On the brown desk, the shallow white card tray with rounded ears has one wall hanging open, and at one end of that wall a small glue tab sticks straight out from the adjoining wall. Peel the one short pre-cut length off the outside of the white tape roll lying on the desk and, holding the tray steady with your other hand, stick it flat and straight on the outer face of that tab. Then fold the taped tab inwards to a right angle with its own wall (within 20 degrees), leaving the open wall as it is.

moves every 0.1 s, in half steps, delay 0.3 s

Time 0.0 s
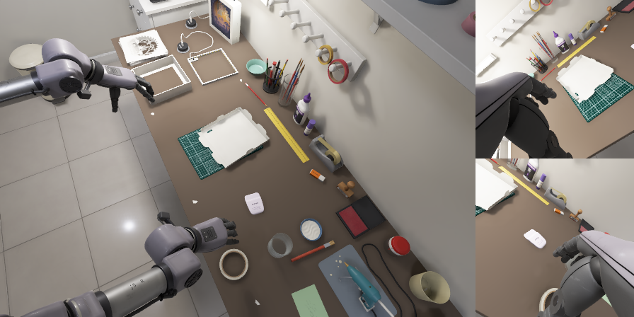C562 R492691287500600500588500547096t515488623i526605624m505606625r484606622l460602603e438582231 L426658382500600500412500453096t515512623i526395624m505394625r484394622l460398603e343600320

hold
Lt507496501i500497499m500499500
Lt537474501i501491496m500491499r500496499
Lt557443487i503475486m500478495r499486495l499495497
Lt548419466i504468477m500462483r497472485l498490493
Lt508414454i503471476m500466480r497470480l496484486
Lt485442465i502486486m500479484l496484484
Li500497497m500492492r499491492l498493493
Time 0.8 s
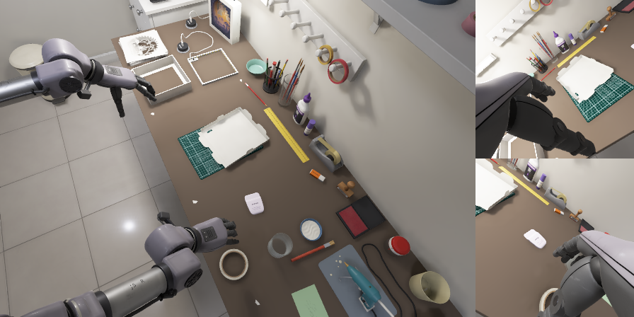C562 R492691287500600500588500547096t515488623i526605624m505606625r484606622l460602603e438582231 L426658382500600500412500453088t554486623i527384620m505383624r483388620l460397602e343600320

Lt491493497i500502502m500500499l499497497
Lt493502506i499509509m500530520r501512510l500501501
Lt490510514i498517514m500585516r506557522l506526514
Lt482516516i497524517m500604473r509597494l514568507
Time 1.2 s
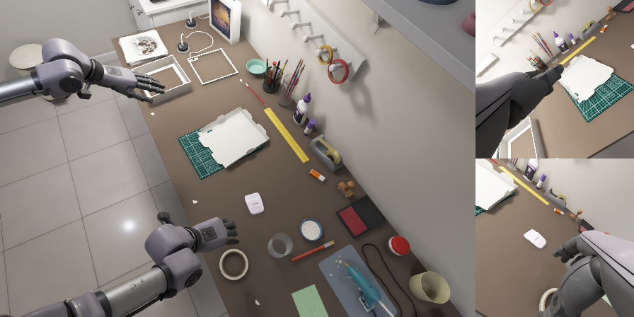C562 R492691287500600500588500547096t515488623i526605624m505606625r484606622l460602603e438582231 L426658382500600500412500453033t564401576i530358599m505348603r480358600l456381589e343600320

Lt479516511i498517511m500573443r507586452l516577470
Lt483510504i499511506r503542440l509549450
Lt492505501i499507503l502513462
Lt497504501m500500493
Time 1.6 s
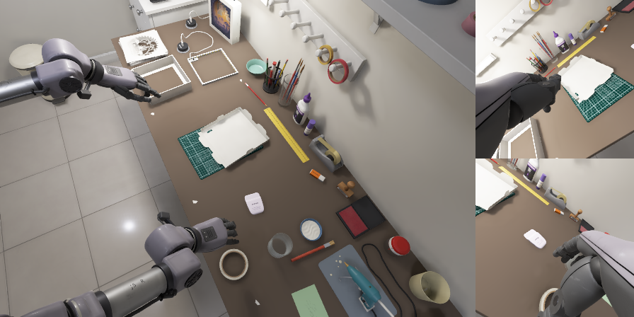C562 R492691287500600500588500547096t515488623i526605624m505606625r484606622l460602603e438582231 L426658382500600500412500453000t551409589i528376614m505436616r486421620l464416605e343600320

Lt498503501m500499495r500499496l500499496
Rm500498500
Rm500481499r501490501l500498501 Lm500499498r500500499
Rm500456485r504458494l505476507
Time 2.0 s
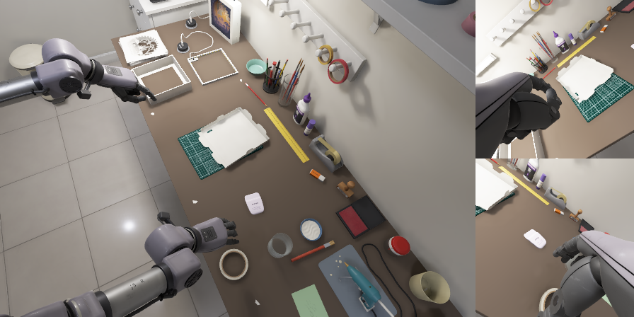C562 R492691287500600500588500547096t515488623i526605624m505606625r484606622l460602603e438582231 L426658382500600500412500453000t534420594i527389621m505461568r489463560l473464556e343600320

Rm500446462r505437467l511447495
Ri500499500m500461457r503451447l512441467
Rm500484471r501480455l507464454
Rm500496488l501491467
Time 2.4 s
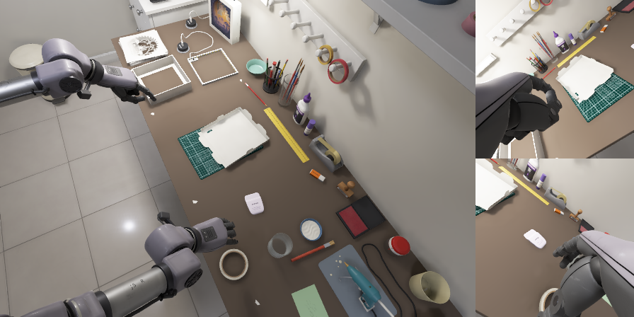C562 R492691287500600500588500547091t515488623i526605624m505582622r486588622l462594607e438582231 L426658382500600500412500453000t533422594i526390621m505460564r489463558l473464554e343600320

Ri500501500m500499494r500501493l499502486
Rm500500495r500500498l500501494
Rm500500497 Lt502499500i500498499m500500502
Lt511494499i501488494m500502518r500502508l500501502
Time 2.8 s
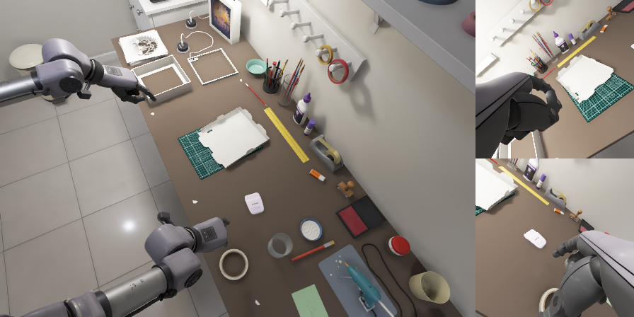C562 R492691287500600500588500547071t515488623i526604625m505544579r489540568l473536566e438582231 L426658382500600500412500453000t533422594i526390621m505460564r489463558l473464554e343600320

Lt518487494i502481489m500476554r500494539l501501517
Lt519481486i503474480m500419554r497449561l496477545
Lt512482482i502482485m500389515r492403536l486430539
Lt503487486i501490491m500416483r491403496l483416509
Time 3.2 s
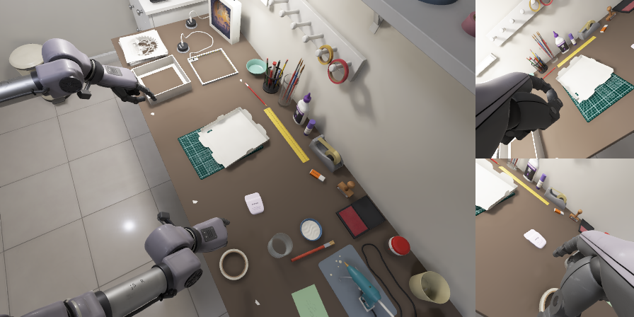C562 R492691287500600500588500547072t515488623i526605625m505543574r489540566l473537560e438582231 L426658382500600500412500453000t537420595i527385619m505462570r489464561l473464555e343600320

Lt501495494i501495494m500474487r496454485l488445488
Lt502500499i500502502m500499498r499489493
Lt502510507i497525520m500523513r501510507l499497497
Lt495523512i494558530m500572509r505548514l504517510
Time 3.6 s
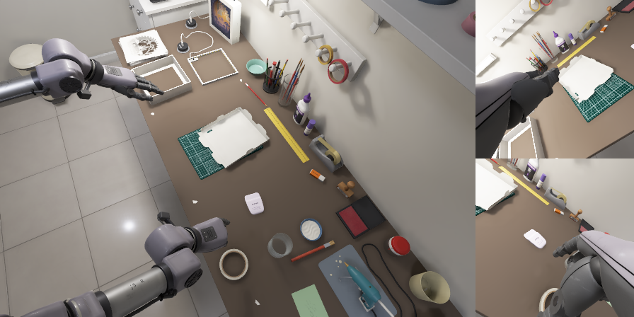C562 R492691287500600500588500547072t515488623i526605625m505543574r489540566l473537560e438582231 L426658382500600500412500453026t558399577i530360601m505356612r482375613l461401602e343600320

Lt483536511i492579520m500591479r508586490l513560508
Lt470543502i494564505m500569453r506577458l515576477
Lt472534495i497534497m500528461r503540449l510552460
Lt481521493r500509470l503518468
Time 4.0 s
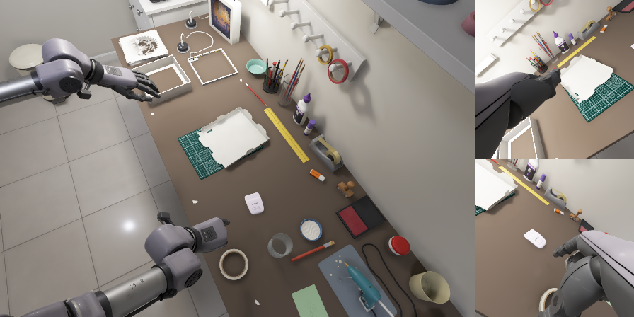C562 R492691287500600500588500547072t515488623i526605625m505543574r489540566l473537560e438582231 L426658382500600500412500453006t557407582i527386621m505387624r483383616l458387593e343600320

Lm500501493
Li500503499r500500497l500500495
R502500501501500498500 Lt498502499i500504499r500500498l500500496
R509496502502498494500
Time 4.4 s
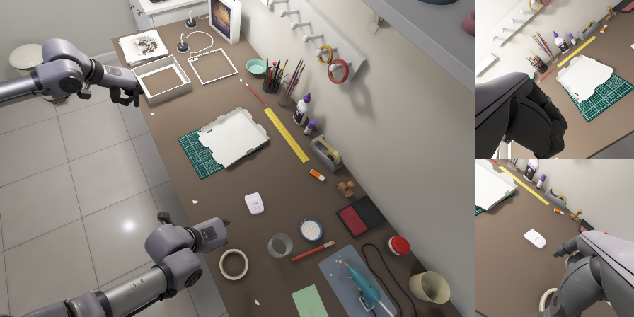C562 R492691287500600500588500547072t515488623i526605625m505543574r489540566l473537560e438582231 L426658382500600500412500453000t525453584i521447626m505457579r489460570l473462565e343600320

R516492506506496487500 Li500502499
R528484510511494478500
R534476516517490470500
R537464521521484463500
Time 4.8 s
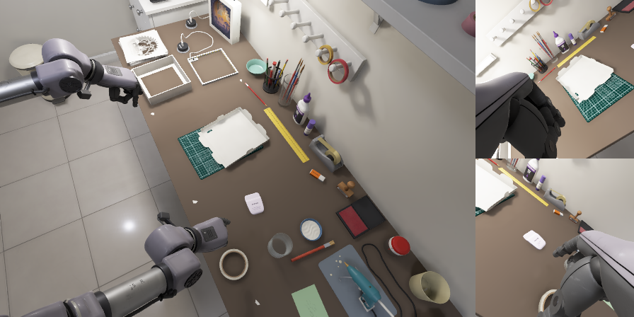C562 R493690288502600501588498547072t515488623i526605625m505543574r489540566l473537560e438582231 L426658382500600500412500453000t521456580i521452625m505456575r489460566l473463560e343600320

R530452523525478458500
R518444525527470455500
R505428531530460452500
R493408546528448445500
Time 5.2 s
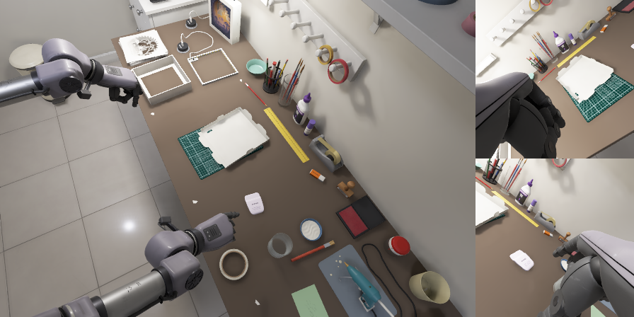C562 R501684292523596514581473553071t515488623i526605625m505543574r489540566l473537560e435586228 L426658382500600500412500453000t521456580i520453624m505456575r489460566l473463560e343600320

R476396553519442443500
R463390550512438442500
R447398541505432441500
R435420524495434446500
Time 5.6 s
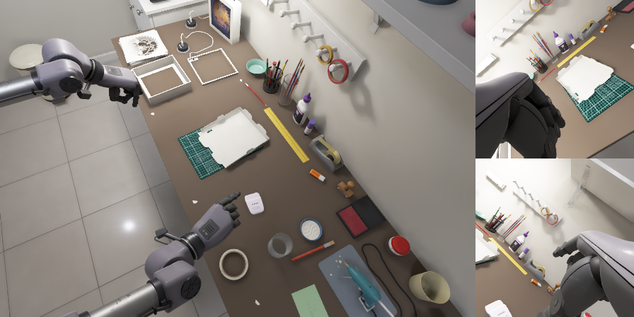C562 R504668300547577543546437563071t515488623i526605625m505543574r489540566l473537560e428591222 L426658382500600500412500453000t521456580i520453624m505456575r489460566l473463560e343600320

R432438506487436450500
R434458489481440458500
R442472472474446462500
R453484460467454467500
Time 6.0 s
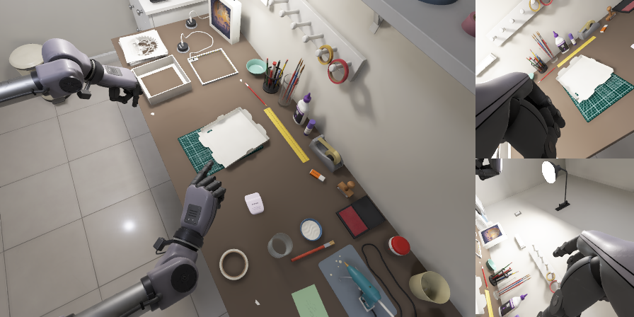C562 R493646310547555569483429568071t515488623i526605625m505543574r489540566l473537560e419596219 L426658382500600500412500453000t521456580i520453624m505456575r489460566l473463560e343600320

R462492452467464474500
R474494450468472479500
R483496449470478483500
R489498457475486487500
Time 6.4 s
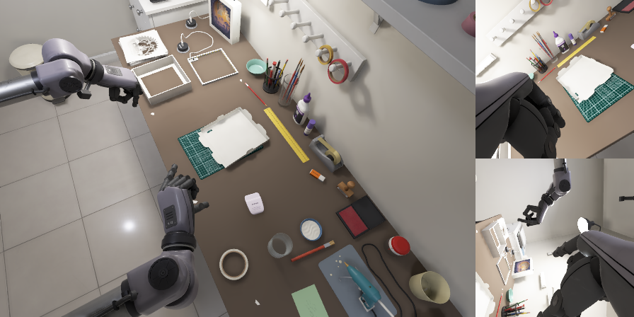C562 R480640305534557574439454564071t515488623i526605625m505543574r489540566l473537560e413598217 L426658382500600500412500453000t521456580i520453624m505456575r489460566l473463560e343600320

R491498464479490490500
R494498476487494494500
R501498490494498498500
hold
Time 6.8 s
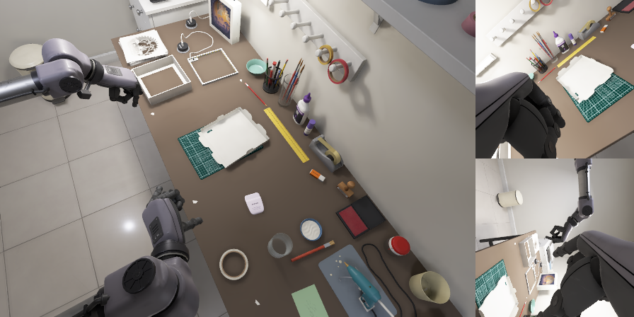C562 R475639293531568566423477560071t515488623i526605625m505543574r489540566l473537560e409600215 L426658382500600500412500453000t521456580i520453624m505456575r489460566l473463560e343600320

hold
hold
Rt500503501i500497501 L518504481496510499500
Rt500507501i499493501 L538508461493520496500
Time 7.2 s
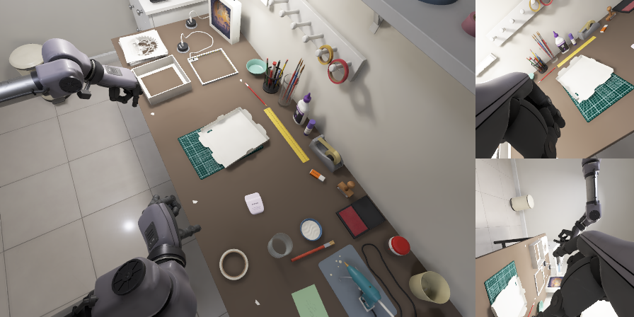C562 R474639290531572562421483559071t515488623i526605625m505543574r489540566l473537560e408600215 L426658382500600500412500453000t521456580i520453624m505456575r489460566l473463560e343600320

Rt500509501i499490501 L555506447492528494500
Rt500510500i499490500 L559502442492530494500
Rt500510499i499491498 L563500438492532491500
Rt500510493i499491493 L561496439492532488500
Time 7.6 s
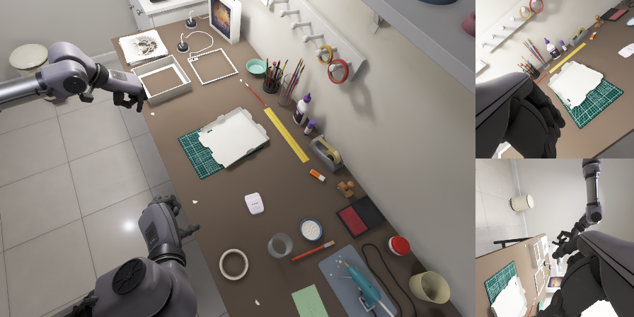C562 R475639290531572562421483559063t515493624i525599626m505543574r489540566l473537560e408600215 L431659376502600497407500462000t521456580i520453624m505456575r489460566l473463560e345600320

Rt500510489i499490489 L563490438493532486500
Rt500510486i499491487 L561488439493530486500
Rt500510490i499491491 L560484438494530485500
Rt500510495i499491495 L559480440497530482500
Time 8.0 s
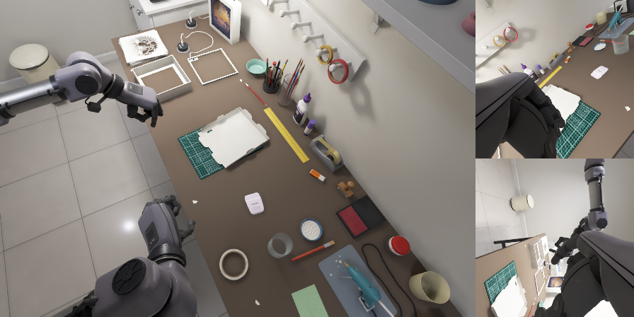C562 R474639290531572562421483559042t515507620i524585621m505543574r489540566l473537560e408600215 L445659363507599490401506486000t521456580i520453624m505456575r489460566l473463560e354599317

Rt500510499i499490499 L556478440497528482500
Rt500511500i499490500 L557474441495528481500
Rt500510500i499490500 L555470441497528479500
Ri499495500 L556466440498528477500
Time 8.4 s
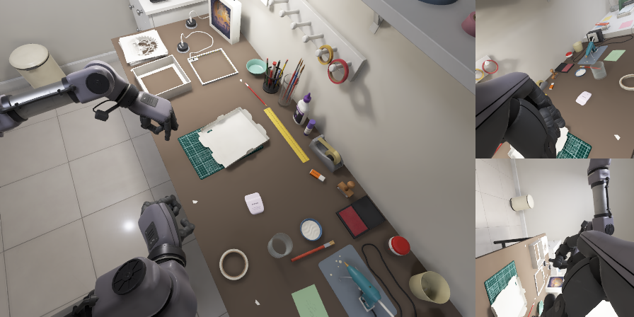C562 R474639290531572562421483559023t515520609i523572610m505543574r489540566l473537560e408600215 L459655349517597485402518508000t521456580i520453624m505456575r489460566l473463560e363598314

Rt500504500i500495500 L553466440498524477500
Rt500497500i500499500 L553462443499524476500
Rt500498498i499493497m500500499r500500499l500500499 L550460443501524474500
R500500500t500498500i500499500m500500499r500500499l500501500 L548458443501522474500
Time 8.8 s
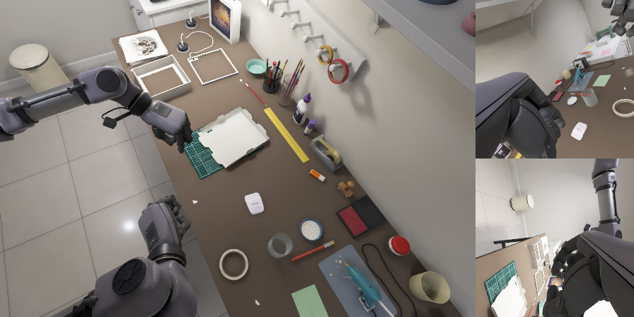C562 R474639290531572562421483559006t515531609i522562610m505543574r489540566l473537560e408600215 L472648335528594478410533528000t521456580i520453624m505456574r489460566l473463560e371596312

Rt500503500m500501500r500501500 L540462450500518479500
Rt500504499i500499499m500500499r500501500 L532468462500516482500
Rt501509497i500493496m500500497r500500497l500500498 L518480479499508489500
Rt500502500i500501500m500500501r500499500l500499500
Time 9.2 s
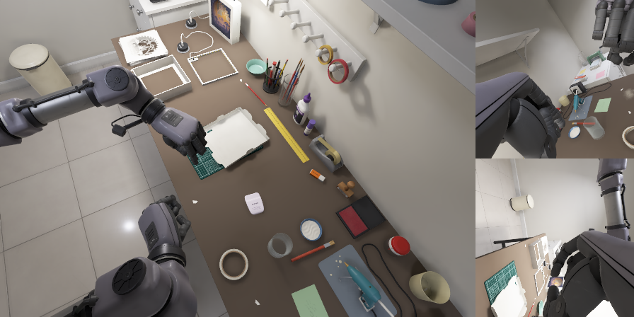C562 R474639290531572562421483559006t515530608i522558609m505544574r489540566l473538559e408600215 L483639323541587473424549542000t521456580i520453624m505456575r489460566l473463560e378593309

Rm500500502
Rr500500502
Ri500502501
hold
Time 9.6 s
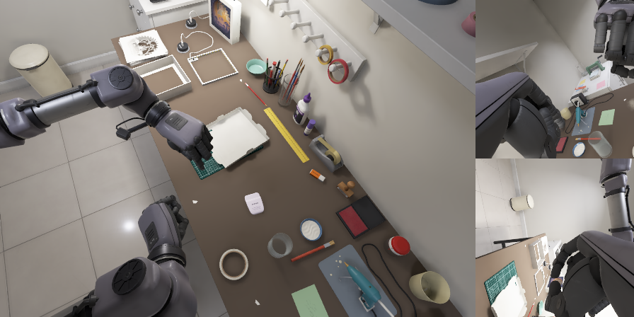C562 R474639290531572562421483559000t516536607i522556608m505544573r489540565l473538559e408600215 L487635318545584471429554546000t521456580i520453624m505456574r489460566l473463560e380592308

B501502497
B503507488
B506514475
B510521462
B513527451
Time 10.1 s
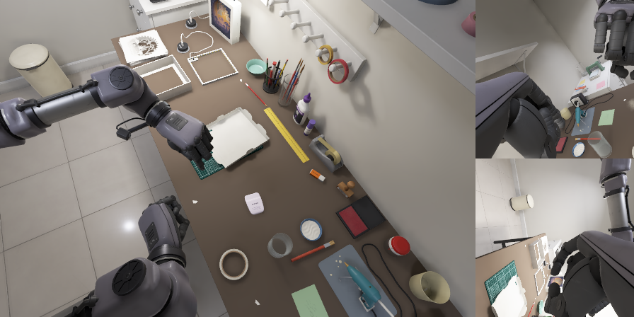C562 R475639290532572562422483560003t515534608i522559609m505544574r489540566l473537560e408600215 L487636318545584470430554546000t521456580i520453624m505456574r489460566l473463560e381592308

B516532443
B518537434
B520539429
B521541425
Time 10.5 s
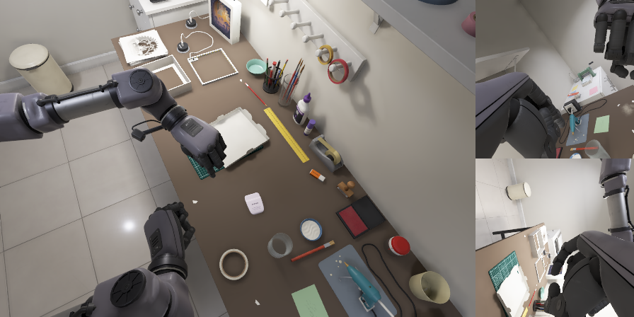C562 R479639285539572558430483569003t515534608i522559609m505544574r489540566l473537560e404600219 L495636312541584465436554555000t521456580i520453624m505456574r489460566l473463560e387592315

B522542424
B521540426
B519537431
B517534437
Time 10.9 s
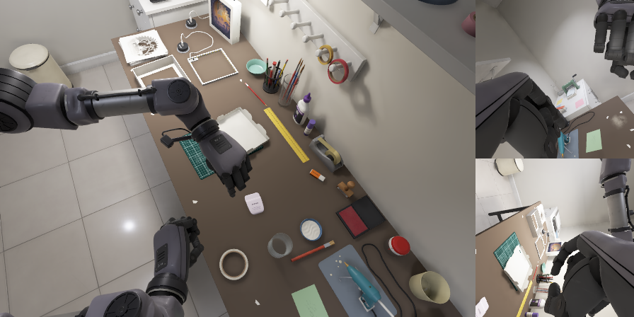C562 R486639277551572548447483583003t515534608i522559609m505544574r489540566l473537560e399600229 L508636300532584457449554567000t521456580i520453624m505456574r489460566l473463560e402592326

B515531444
B512525454
B509518467
B506512479
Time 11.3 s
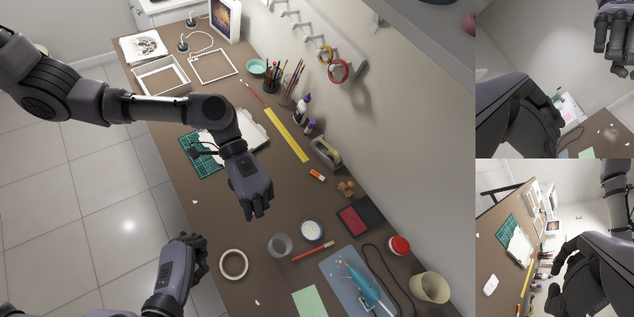C562 R491639268560572536465483592003t515534608i522559609m505544574r489540566l473537560e395600239 L517636286523584451464554576000t521456580i520453624m505456574r489460566l473463560e419592333

B502505491
hold
hold
hold
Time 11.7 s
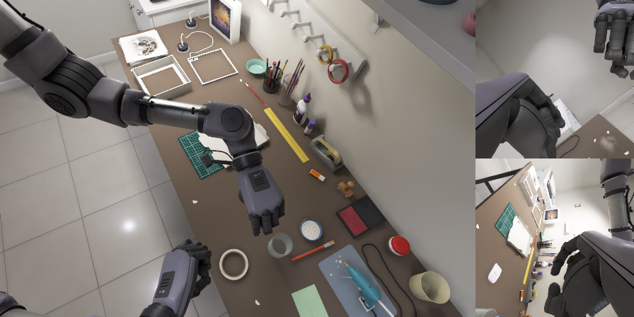C562 R493639264563572531473483595003t515534608i522559609m505544574r489540566l473537560e395600244 L520635280518584449471554579000t521456580i520453624m505456574r489460566l473463560e429592335

hold
hold
hold
R500504500 L500504500
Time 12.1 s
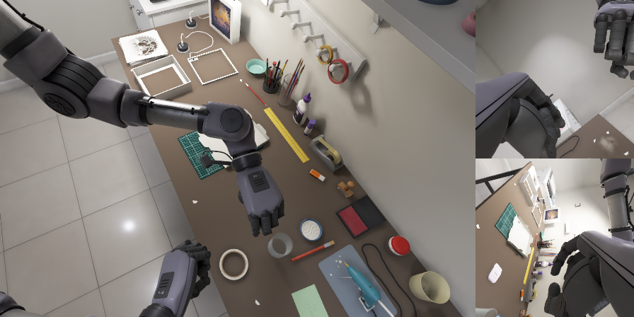C562 R493639264563572531473483595003t515534608i522559609m505544574r489540566l473537560e394600245 L519636279518584449471554579000t521456580i520453624m505456574r489460566l473463560e429592335

R500512500e500512500 L500512500e500512500
R500520500e500522500 L500520500e500522500
R500528500e500530500 L500528500e500532500
R500534500e500536500 L500534500e500536500
R500542500e500540500 L500542500e500540500
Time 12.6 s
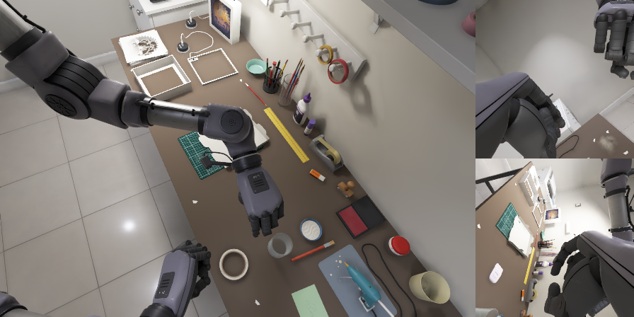C562 R493641264563572531473483595003t515534608i522559609m505544574r489540566l473537560e394601245 L520637279518584449471554579000t521456580i520453624m505456574r489460566l473463560e429593335

R500548500e500542500 L500550500e502540500
R500552500e500542498 L500552500e502540500
R500544500e500540500 L500544500e500540500
R500538500e500540500 L500538500e500540500
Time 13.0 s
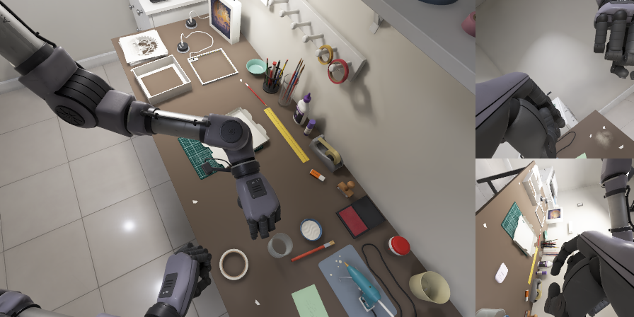C562 R493649264563572531473483595003t515534608i522559609m505544574r489540566l473537560e394608245 L520646279518584449471554579000t521456580i520453624m505456574r489460566l473463560e429600335

R500540500e500542500 L500540500e500542500
R500540500e500542500 L500540500e500542500
R500540500e500542500 L500540500e500542500
R500542500e500542500 L500542500e500542500
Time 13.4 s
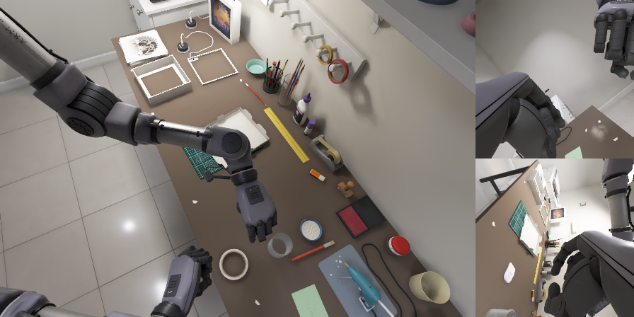C562 R493659264563572531473483595003t515534608i522559609m505544574r489540566l473537560e394617244 L520656279518584449471554579000t521456580i520453624m505456574r489460566l473463560e429609336

R500540500e500540500 L500540500e498542500
R500542500e500542500 L500542500e500542500
R500544500e500542500 L500544500e500542500
R500542500e500542500 L500542500e500542500
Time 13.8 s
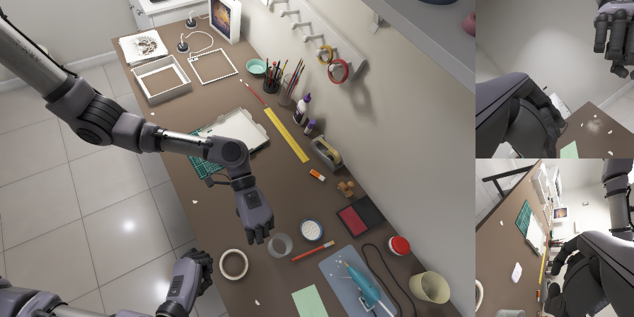C562 R493669264563572531473483595003t515534608i522559609m505544574r489540566l473537560e394626244 L520665279518584449471554579000t521456580i520453624m505456574r489460566l473463560e429618336

R500538500e500540500 L500538500e498540500
R500542500e500540500 L500542500e500540500
R500540500e500540500 L500540500e500540500
R500538500e500542500 L500538500e500542500
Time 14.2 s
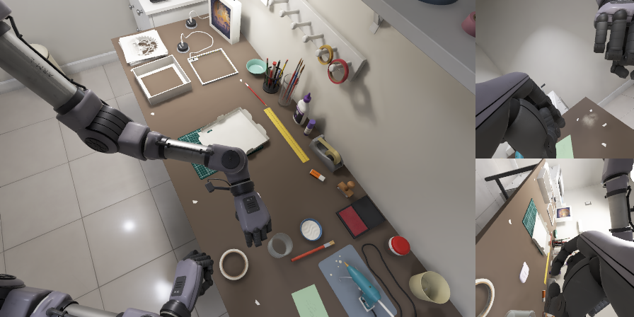C562 R493678264563572531473483595003t515534608i522559609m505544574r489540566l473537560e394636244 L520674280518584449471554579000t521456580i520453624m505456574r489460566l473463560e429628336

R500540500e500542500 L500540500e498542500
R500542500e500542500 L500542500e500542500
R500544500e500542500 L500544500e500542500
R500542500e500542500 L500542500e500542500
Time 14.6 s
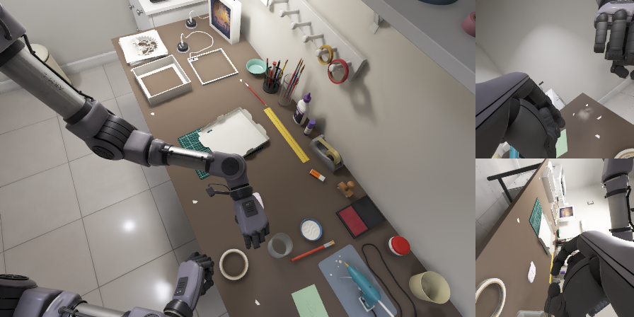C562 R493686264563572531473483595003t515534608i522559609m505544574r489540566l473537560e394645244 L520683279518584449471554579000t521456580i520453624m505456574r489460566l473463560e429637336

R500540500e500542500 L500540500e498542500
R500540500e500542500 L500540500e500542500
R500542500e500542500 L500542500e500542500
R500542500e500540500 L500542500e500542500
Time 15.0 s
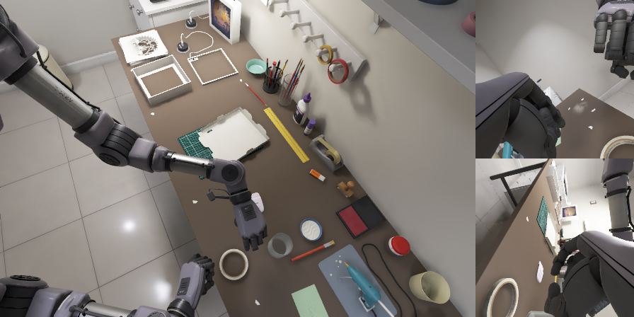C562 R493696264563572531473483595003t515534608i522559609m505544574r489540566l473537560e394654244 L520692279518584449471554579000t521456580i520453624m505456574r489460566l473463560e429646336

R500540500e500540500 L500540500e500542500
R500538500e500540500 L500538500e500540500
R500538500e500540500 L500538500e498540500
R500532500e500540500 L500534500e498540500
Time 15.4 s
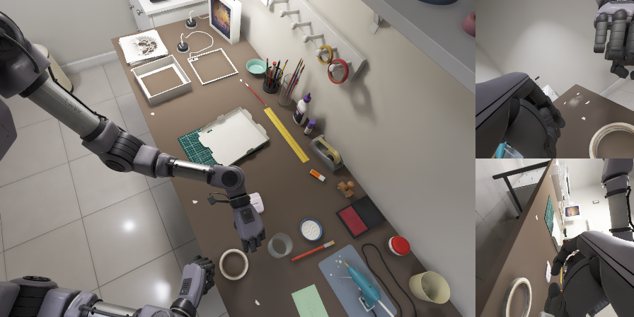C562 R493705264563572531473483595003t515534608i522559609m505544574r489540566l473537560e394663244 L520702279518584449471554579000t521456580i520453624m505456574r489460566l473463560e429655336

R500526500e500538502 L500526500e496540498
R500518500e500526500 L500516500e498526498
R500510500e500510500 L500510500e500512500
hold
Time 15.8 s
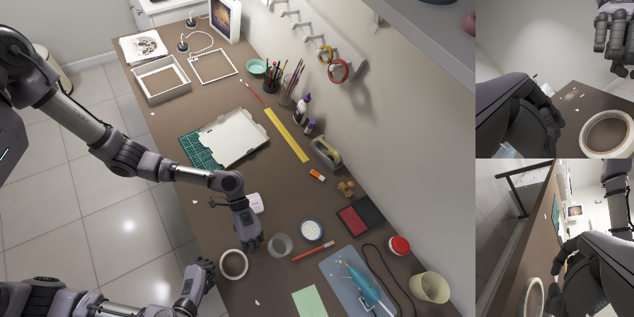C562 R493713264563572531473483595003t515534608i522559609m505544574r489540566l473537560e394672245 L520709280518584449471554579000t521456580i520453624m505456574r489460566l473463560e429664335

hold
hold
hold
R508516498 L502516494
R514530499 L505532490500502500500
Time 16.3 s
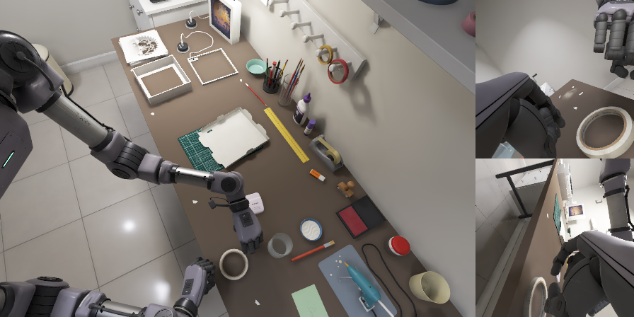C562 R493714264563572531473483595003t515534608i522559609m505544574r489540566l473537560e394675245 L520711279518584449471554579000t521456580i520453624m505456574r489460566l473463560e429668335

R516532497500502500500 L505532488
R514530499 L504528492
R510522499 L500524494
R506516498 L500518496
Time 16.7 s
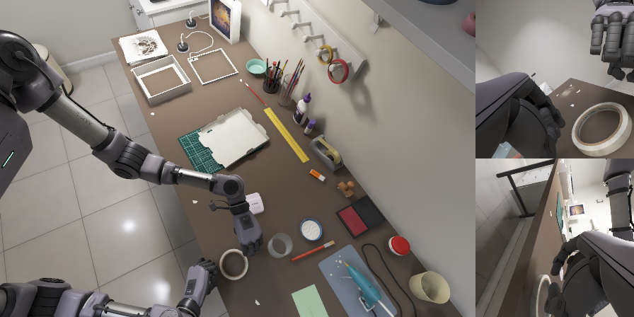C562 R495718264563572531473483595003t515534608i522559609m505544574r489540566l473537560e396675244 L520715278518584449472554579000t521456580i520453624m505456574r489460566l473463560e430666335

hold
R500502500498500500500 L500504500
hold
hold
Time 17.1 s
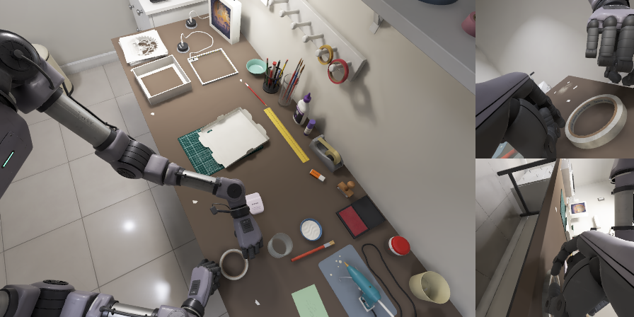C562 R497723263563572530474483595003t515534608i522559609m505544574r489540566l473537560e399674243 L521720277518584449472554579000t521456580i520453624m505456574r489460566l473463560e433665335

L500502500500502500500
L500510500
L500520500
L500522500
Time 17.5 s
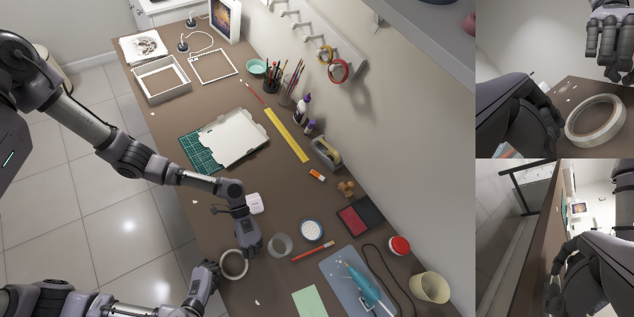C562 R497723263563572530474483595003t515534608i522559609m505544574r489540566l473537560e399674243 L520720277518584449472554580000t521456580i520453624m505456574r489460566l473463560e434665335

L500518500
L498520500i500497501
Li500498501
L494516502
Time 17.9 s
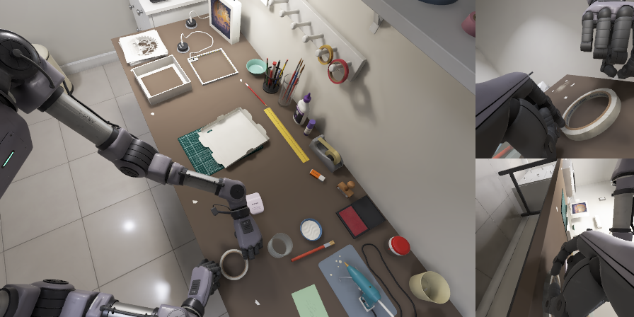C562 R497723264563572530474484595003t515534608i522559609m505544574r489540566l473537560e399674243 L521723277517584449473554579000t521456580i521451625m505456574r489460566l473463560e436663335

hold
Li500505498
Li499506498
R500502498
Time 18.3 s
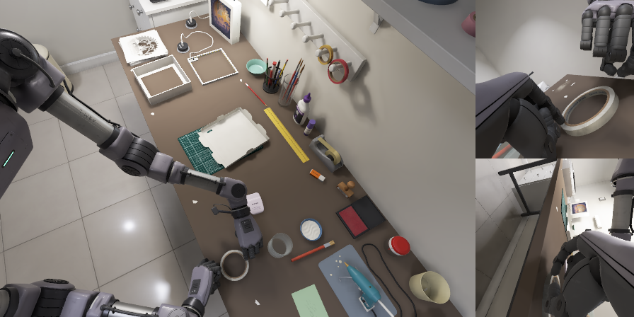C562 R497723264563572530474483595003t515534608i522559609m505544574r489540566l473537560e399674243 L521723277517584448473555579000t521456580i521447626m505456574r489460566l473463560e437662335

R500508498502502494500 Li499507498
R502516498507502488500
R502520498509502484500 Li499509497
R506516498507502482500 L494514500i499509497
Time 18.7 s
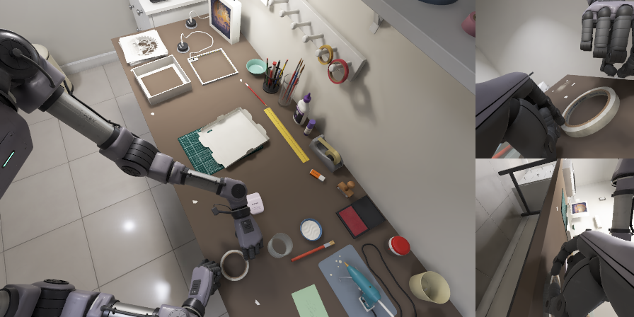C562 R497723263563571530474483595003t515534608i522559609m505544574r489540566l473537560e399674243 L521723277517584448473555579000t521456580i521449626m505456574r489460566l473463560e437663335

R506510502505502490500 Li499509497
R504504504502500496500
R504500504 Li499508497
R502500504
